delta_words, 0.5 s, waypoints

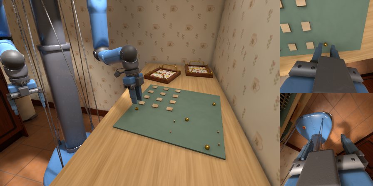R -501 378 606, 0 100 0, -77 0 -63, 94. L -12 366 664, 16 98 -13, -61 0 -79, 30. Base. Camera 1233, 0 44 90, 100 0 0

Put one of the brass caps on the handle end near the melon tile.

R right 0 L left 1 down 44 away 2 B500500500
